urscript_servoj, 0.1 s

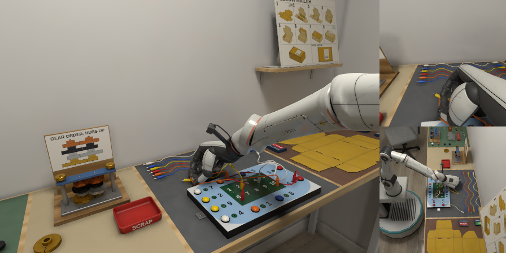R joints 14 7 111 46 33 -32, 687 -2 5, 18 53 -83, 94 -34 -1, 0, tips 22 54 149, 28 71 156, 9 62 94, -14 58 85, -30 58 76. Torso joints 296. Base. Camera 90 313 419, 84 -44 -31, -48 -88 -3
servoj([0.2403, 0.1252, 1.9438, 0.7983, 0.5765, -0.5596])
rq_move(255)
set_thumb([0.022, 0.054, 0.149])
set_index([0.028, 0.071, 0.156])
set_middle([0.009, 0.062, 0.094])
set_ring([-0.014, 0.058, 0.085])
set_little([-0.030, 0.058, 0.076])
set_torso([0.296])
set_base([0.000, 0.000, 0.0000])

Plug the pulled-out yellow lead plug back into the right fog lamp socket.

servoj([0.2244, 0.1309, 1.9645, 0.8656, 0.5421, -0.6067])
set_thumb([0.024, 0.055, 0.153])
set_index([0.028, 0.066, 0.153])
set_middle([0.009, 0.062, 0.092])
set_ring([-0.014, 0.058, 0.082])
set_little([-0.030, 0.058, 0.075])
set_base([0.000, 0.000, 0.0003])
